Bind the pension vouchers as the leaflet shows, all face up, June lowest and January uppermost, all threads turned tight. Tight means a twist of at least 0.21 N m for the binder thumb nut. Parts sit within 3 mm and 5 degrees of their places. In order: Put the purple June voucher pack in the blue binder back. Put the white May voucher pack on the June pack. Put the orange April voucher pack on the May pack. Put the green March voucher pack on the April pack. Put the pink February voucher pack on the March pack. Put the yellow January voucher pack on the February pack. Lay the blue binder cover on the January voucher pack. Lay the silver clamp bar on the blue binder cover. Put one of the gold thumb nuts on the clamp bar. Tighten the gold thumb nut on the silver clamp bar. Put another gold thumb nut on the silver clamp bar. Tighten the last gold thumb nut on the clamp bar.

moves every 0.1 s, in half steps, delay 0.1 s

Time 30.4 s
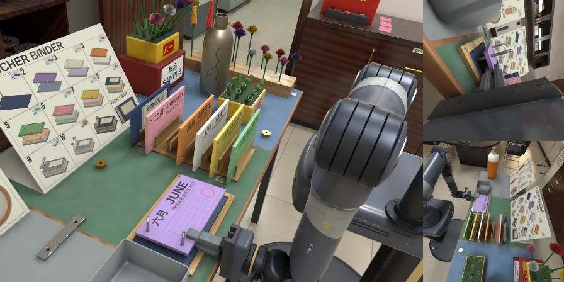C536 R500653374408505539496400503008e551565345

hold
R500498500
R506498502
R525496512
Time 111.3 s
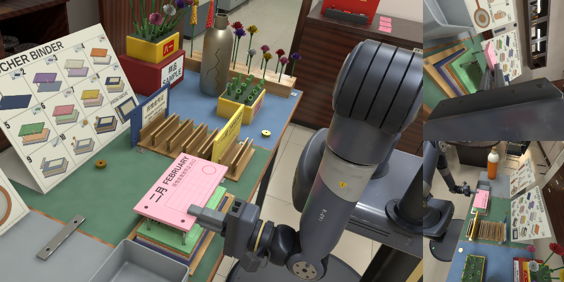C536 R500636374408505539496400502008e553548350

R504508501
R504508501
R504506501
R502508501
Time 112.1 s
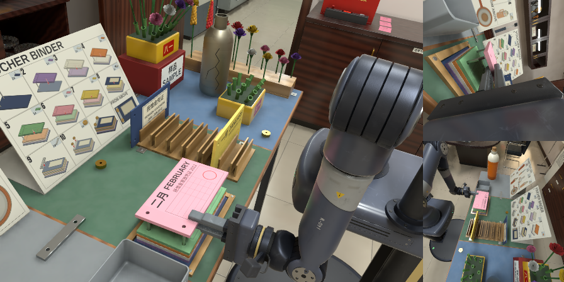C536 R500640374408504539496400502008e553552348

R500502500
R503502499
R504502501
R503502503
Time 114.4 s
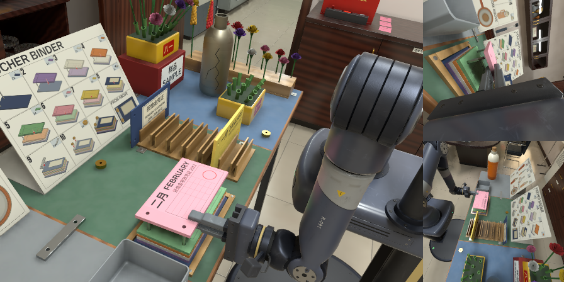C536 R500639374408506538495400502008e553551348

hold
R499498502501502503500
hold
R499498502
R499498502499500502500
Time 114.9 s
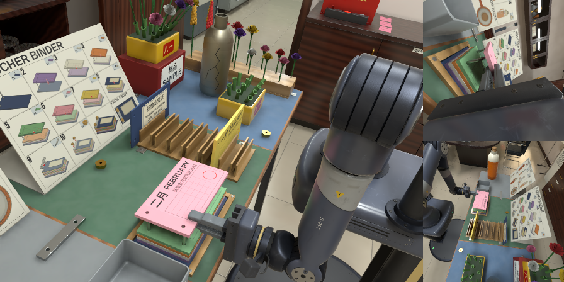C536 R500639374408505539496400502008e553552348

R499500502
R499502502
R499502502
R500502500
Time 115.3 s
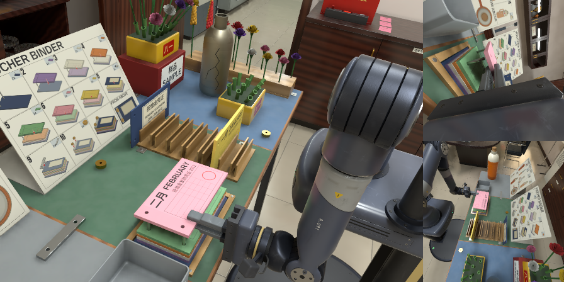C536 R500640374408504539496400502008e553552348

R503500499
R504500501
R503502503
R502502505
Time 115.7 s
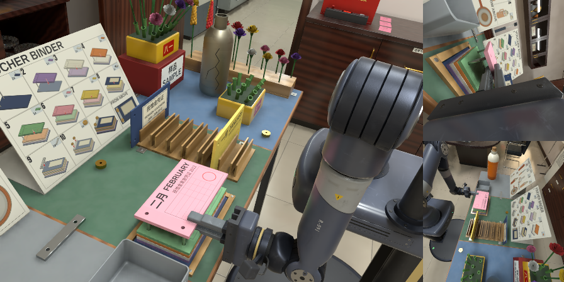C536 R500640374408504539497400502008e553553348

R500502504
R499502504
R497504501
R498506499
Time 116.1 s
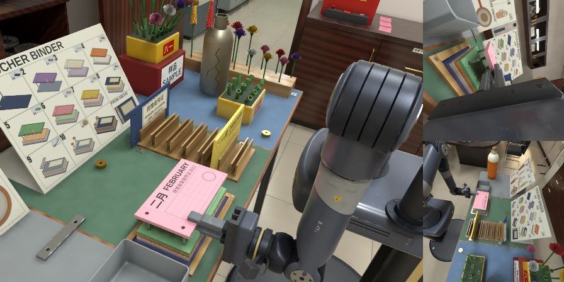C536 R500640374408503539498400502008e552554348

R500508500
R502508501
R501510503
R499498502500500500500
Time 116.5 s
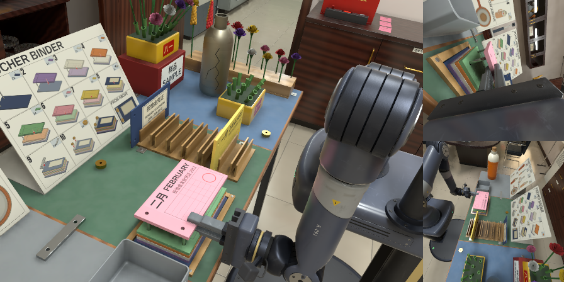C536 R500641374408501540500400502008e552555347

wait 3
R502500501
hold
hold
R501496503501498496500
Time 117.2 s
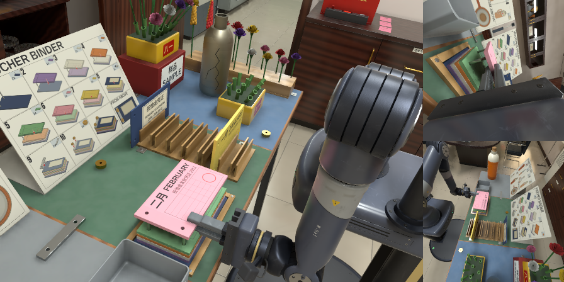C536 R500640374408501540500400502008e552555347

R501490503501498492500
R502490501
R502494501501500498500
hold
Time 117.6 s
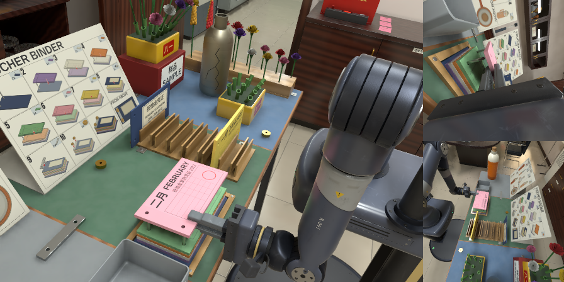C536 R500639374408505539496400502008e553552348

R499498502
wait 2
R502498501
R504496500
R506496500
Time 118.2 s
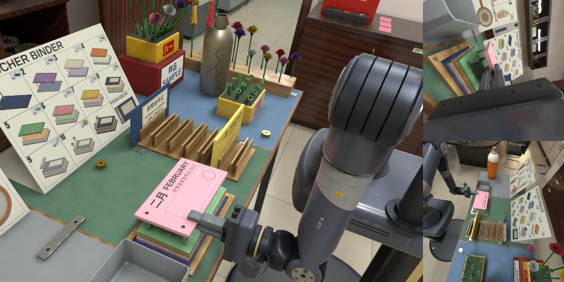C536 R500639374408505539496400502008e553551348

hold
hold
R499502502
hold
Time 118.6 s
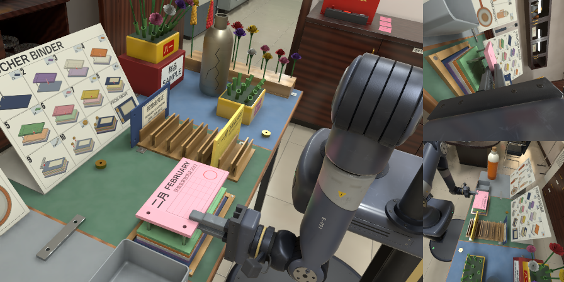C536 R501639374408505539496400502008e553552348

R500502500
R503502499
hold
R503500503
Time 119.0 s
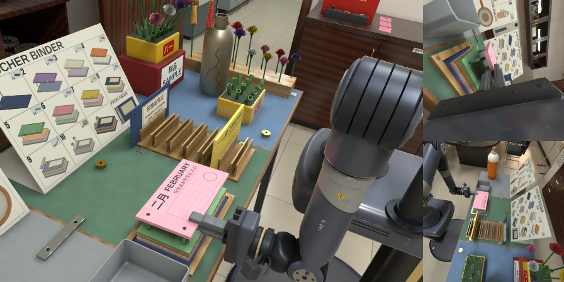C536 R501640374408505539496400502008e554552348

R502500505
R500500504
R499502504
R497502501
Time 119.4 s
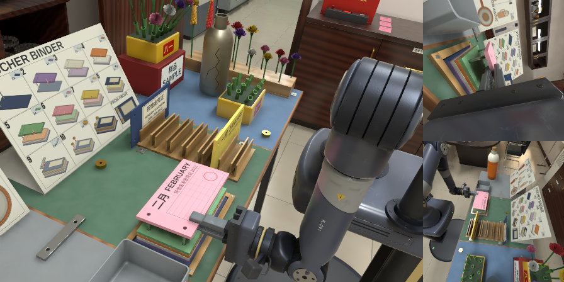C536 R501640374408505539496400502008e553553348

R499504497
R499504497
R502504501
R503502503
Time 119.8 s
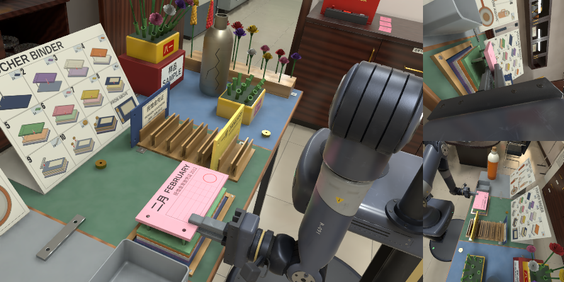C536 R501641374408505539496400502008e553554347

R502502505
R500504504
R499504502
R500504500
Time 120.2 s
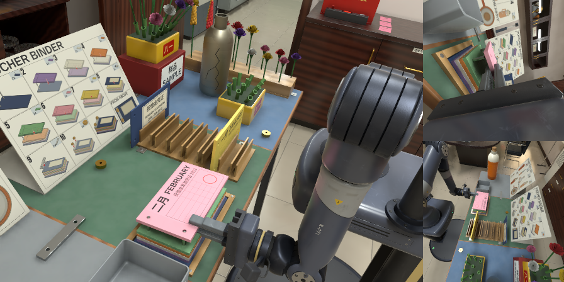C536 R501642374408505539496400502008e553555347

R500504500
R499506502
R501508503
R501508503
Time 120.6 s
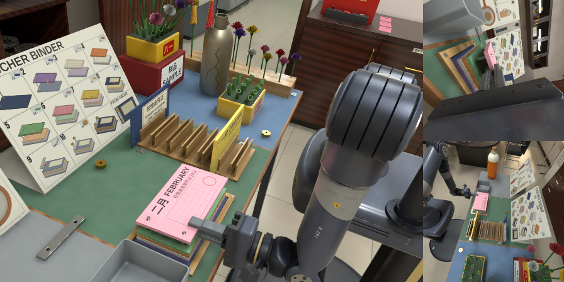C536 R501644374408505539496400502008e553557347

R500506500
R499508502
R501508503
R501506503
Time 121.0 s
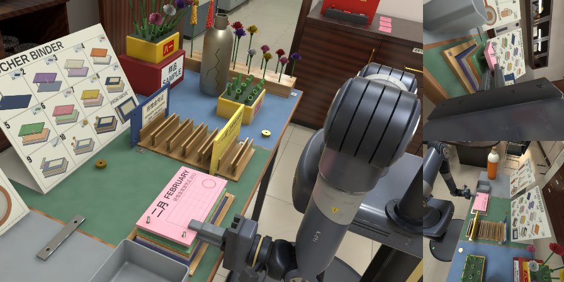C536 R501646374408505539496400502008e552559346

hold
hold
R499498502497500501510
R499498502499500502506
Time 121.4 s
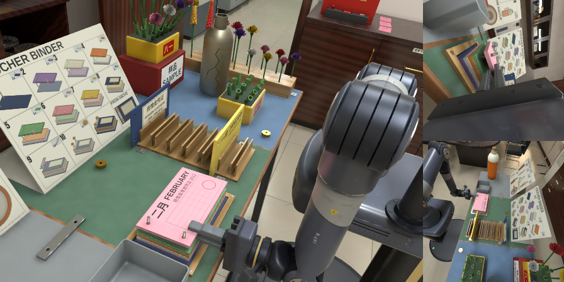C536 R501647374408505539496400503011e552559346

hold
R517500507
R540498518
R553488528495506502500
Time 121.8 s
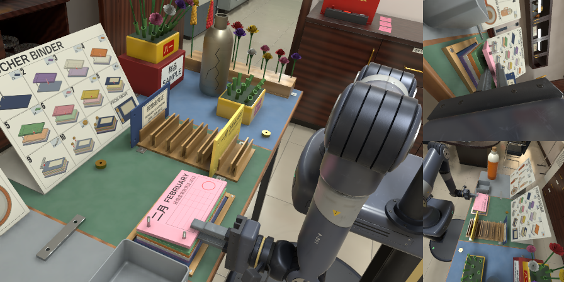C536 R505646376408504539496400502014e555560344

R555474535487514506500
R542464541476526512500
R524462546467540519500
R514466551461548521500
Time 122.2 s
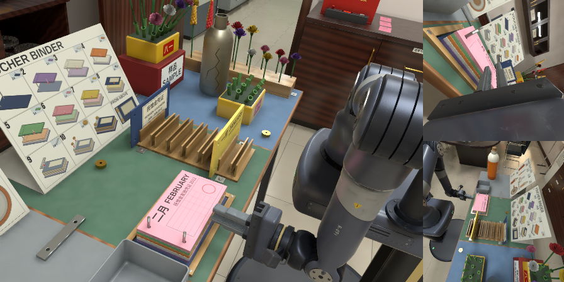C536 R514640384416505555507402519014e560553344

R511472554461550521503
R511474554461550521500
R511476552462548524504
R511478554462548524500
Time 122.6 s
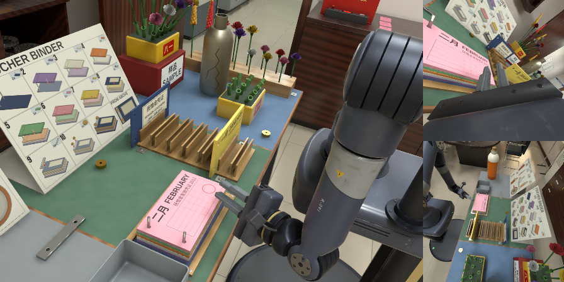C536 R516634396440513579534414539018e554542353

R509480553463548522503
R504480553465548523500
R503478553465548523500
R501478552463548522500
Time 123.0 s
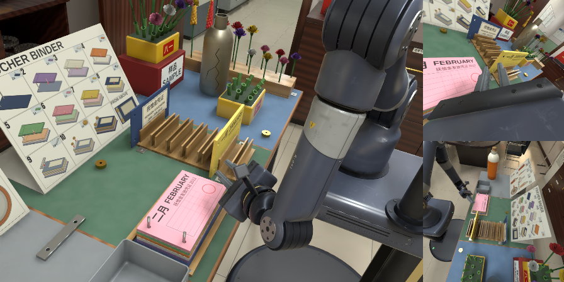C536 R517629407469529591563435542021e548529367

R499478551463548522505
R497480551462548524500
R498482547462548524500
R501482541463548522500
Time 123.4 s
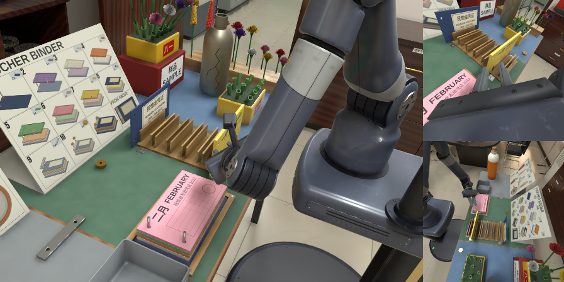C536 R517625418495552585586459530026e547516386

R502484538463546522504
R502486533462546524500
R501488530462548524500
R501488529465548523500
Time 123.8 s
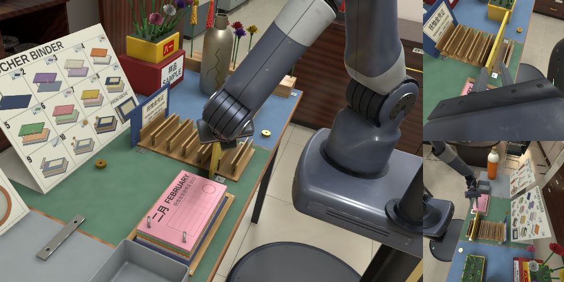C536 R517622426512575565598481504030e552506404

R500488528467548523500
R497492525469546524500
R496494522471542523500
R496502520478534517500
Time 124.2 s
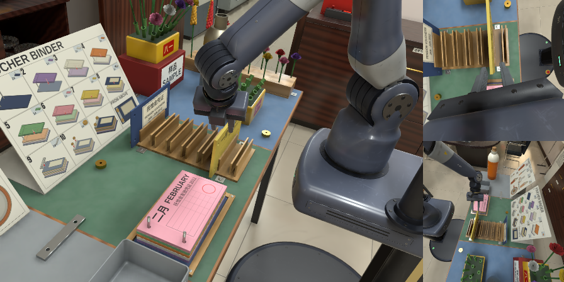C536 R516620431516590540596496472030e559501415

R497510518486526514500
R498510510492516510500
hold
R502500501
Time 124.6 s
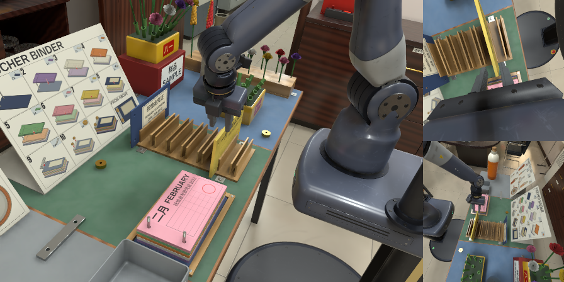C536 R515622433514594531591500459030e560500419

hold
hold
R502524501
R502552501
R500564500
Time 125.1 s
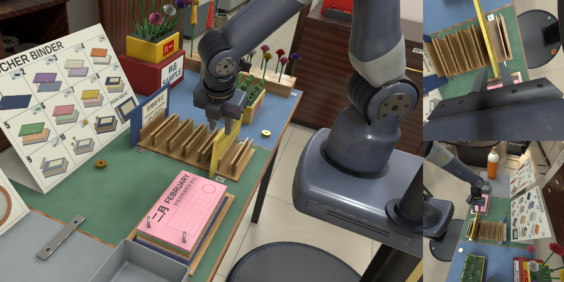C536 R515628433514594531591500459030e555503418

R500562500
R502554501
R502540501
R502522501
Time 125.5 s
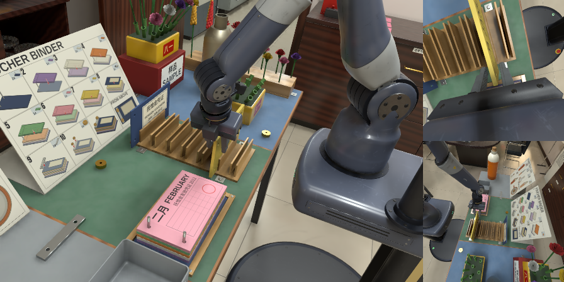C536 R515640433514594531591500460030e545509417

hold
hold
R502498501500500500471
hold
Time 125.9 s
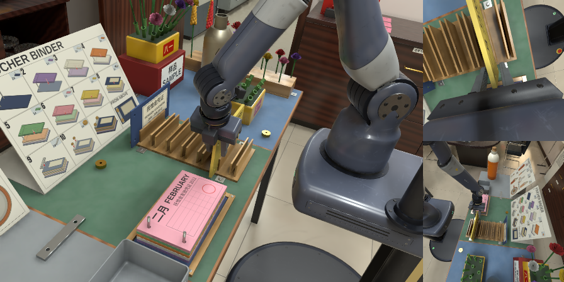C536 R515641433514594531591500460028e544509417

hold
hold
hold
hold
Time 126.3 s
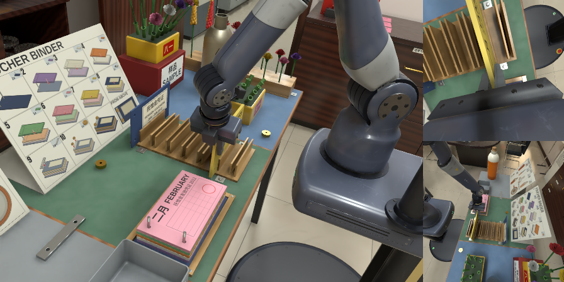C536 R515640433514594531591500460008e544509417

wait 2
R501462503
R500426500496500499500
R497410486489496496500
R492414471480492492500
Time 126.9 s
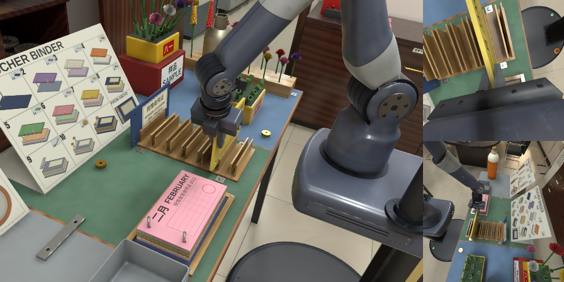C536 R515630433514595529592499460008e555503419

R486424455464488488500
R481436445452484490500
R475442445445480493500
R470444451443480497500
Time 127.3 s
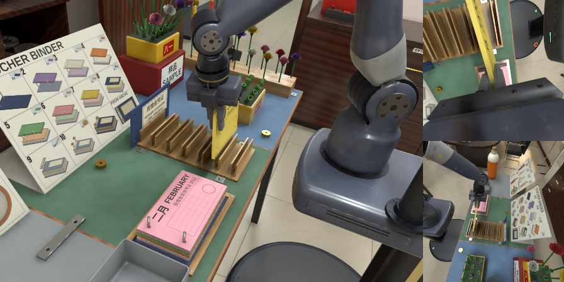C536 R511614422519598503595482473008e563499422

R469446459441480498500
R472450467440480500500
R475458471440480500500
R481464473442480500500
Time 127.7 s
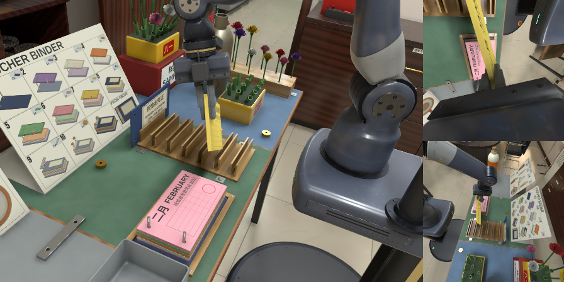C536 R505603414523590462597475498008e558501427

R486472475442480500500
R490476477442480500500
R491480479443480503500
R493486480444480505500
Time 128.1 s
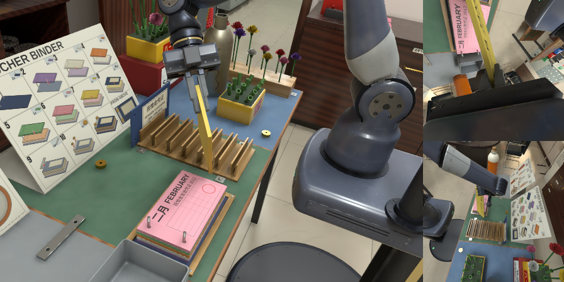C536 R501597408531566431595481524008e548508433

R494494483447484504500
R496502488453488505500
R499518493468492504500
R501530496481496503500
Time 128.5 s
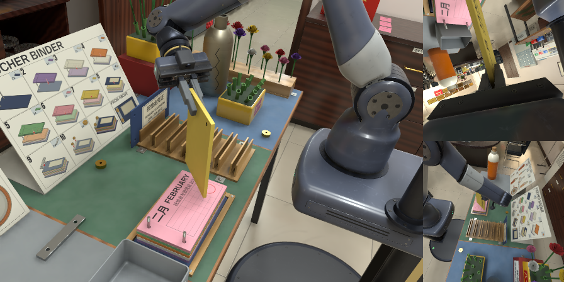C536 R500597404538538415592497540008e536517438

R503522499493498501500
hold
R503500499
hold
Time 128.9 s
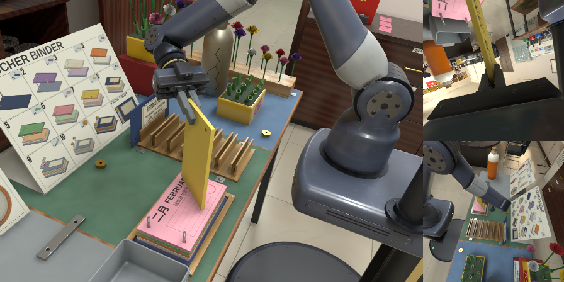C536 R500601404538534414591500541008e534520438

R502498501
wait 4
R504500501
R504504501
R503508499
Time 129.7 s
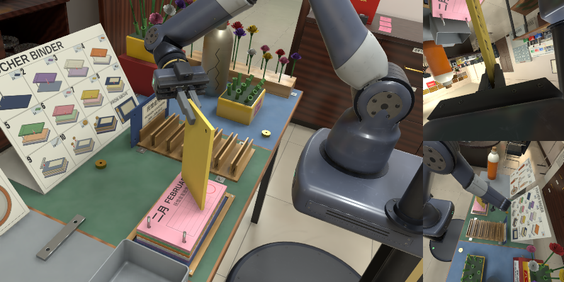C536 R500601404538534414591500541008e534520438

R503508499
R502508501
R502498501
hold
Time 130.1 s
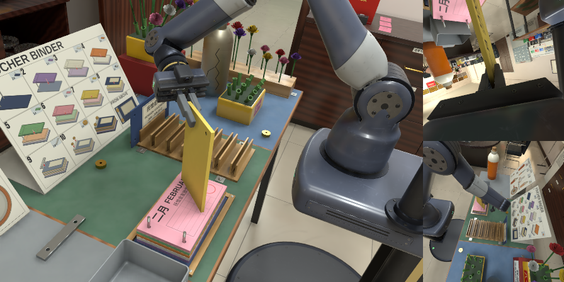C536 R500602404538534414591500541008e533521439

hold
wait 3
R504498501500500500518
hold
hold
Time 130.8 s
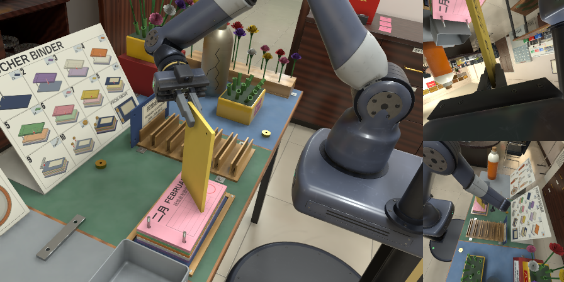C536 R500602404538534414591500541021e534520439

hold
R502500501503500503500
R503502499518500509500
R504504495535500516500
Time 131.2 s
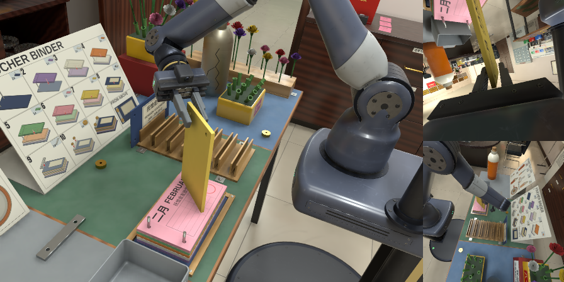C536 R500603404537540416591500541026e535518437

R505506493547500521500
R505508498555500524500
R505506498558500528500
R503506497558500528500
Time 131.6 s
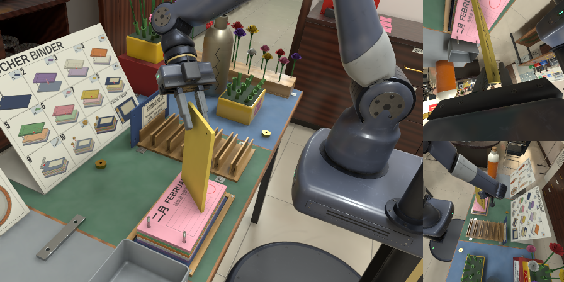C536 R500604403527575440591500541026e549506428

R503506497559500526500
R503504497559500526500
R506502496556500527500
R506500496554500526500
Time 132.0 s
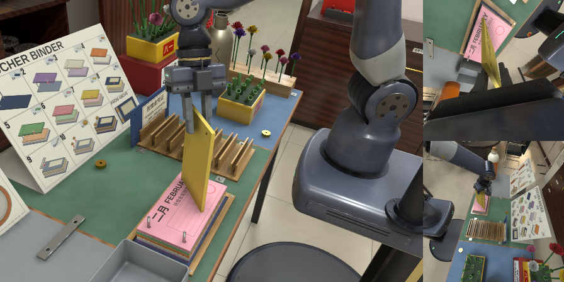C536 R501606402509597479591500541026e564499419

R503500497553500523500
R503500497551500523500
R503502497549500522500
R503502497549500522500
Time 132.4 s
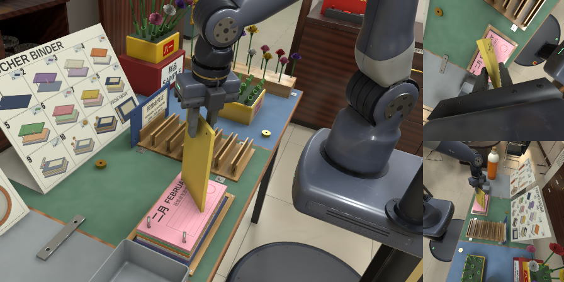C536 R502606400492598517591500541026e570497412

R503504497549500522500
R504502495550500525500
R505502493554500526500
R505502493557500525500
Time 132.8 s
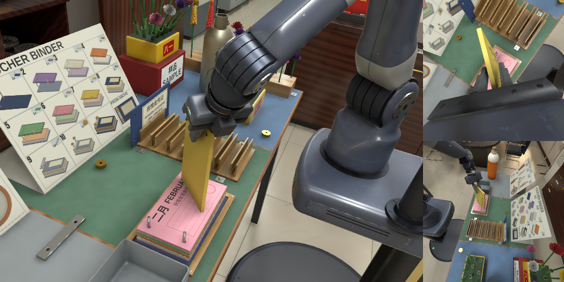C536 R502607398476581553591500541026e567500401

R506500491556500527500
R506498491556500527500
R506498490558500528500
R505500487556500527500
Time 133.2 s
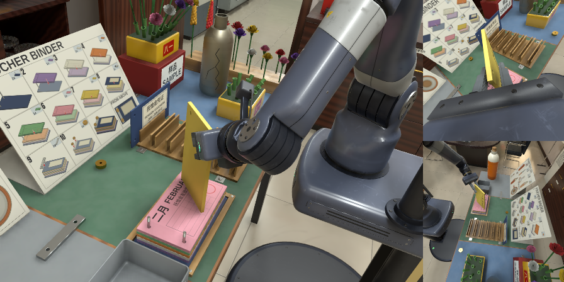C536 R504607396463545581591500541026e559510382

R507500488553500523500
R507500488546502521500
R506500490536502517500
R505500493527500513500
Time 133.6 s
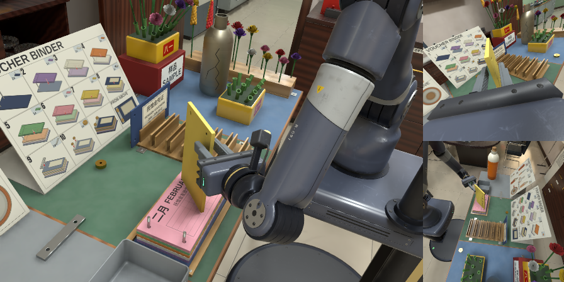C536 R505607393459508591591500541026e553526367

R504500500516500509500
R502500501506500502500
hold
R501500503
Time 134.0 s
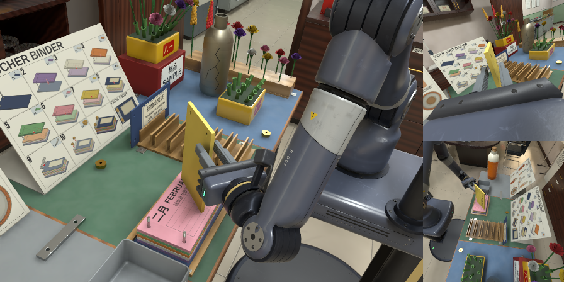C536 R505607392459500591591500541026e551529364

hold
hold
R501500503
R500500504
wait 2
R502500501500500500474
